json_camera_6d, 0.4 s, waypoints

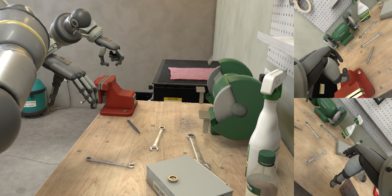R -168 9 685, -1 95 30, 100 1 -1, 81, tips 13 -10 103, 18 89 104, 3 90 105, -11 90 102, -24 88 86. L -126 -114 1099, 9 95 30, -99 4 15, 12, tips 14 -22 90, 14 -57 92, 5 -36 62, -8 -34 56, -17 -33 50. Camera 419, 1 -95 -30
{"right": {"position": [-0.168, 0.009, 0.685], "rotation": [0.013, -0.303, 0.953, 1.000, 0.012, -0.010], "gripper": 0.081, "thumb": [0.013, -0.010, 0.103], "index": [0.018, 0.089, 0.104], "middle": [0.003, 0.090, 0.105], "ring": [-0.011, 0.090, 0.102], "little": [-0.024, 0.088, 0.086]}, "left": {"position": [-0.126, -0.114, 1.099], "rotation": [-0.127, 0.305, -0.944, -0.988, 0.044, 0.147], "gripper": 0.012, "thumb": [0.014, -0.022, 0.090], "index": [0.014, -0.057, 0.092], "middle": [0.005, -0.036, 0.062], "ring": [-0.008, -0.034, 0.056], "little": [-0.017, -0.033, 0.050]}}

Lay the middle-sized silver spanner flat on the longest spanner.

{"right": {"position": [-0.168, 0.009, 0.685], "rotation": [0.013, -0.303, 0.953, 1.000, 0.011, -0.010], "gripper": 0.081, "thumb": [0.013, -0.010, 0.103], "index": [0.018, 0.089, 0.104], "middle": [0.003, 0.090, 0.105], "ring": [-0.011, 0.090, 0.102], "little": [-0.024, 0.088, 0.086]}, "left": {"position": [-0.136, -0.124, 1.111], "rotation": [-0.129, 0.305, -0.944, -0.987, 0.049, 0.151], "gripper": 0.012, "thumb": [0.014, -0.022, 0.090], "index": [0.015, -0.057, 0.091], "middle": [0.005, -0.036, 0.062], "ring": [-0.008, -0.034, 0.056], "little": [-0.018, -0.033, 0.049]}}
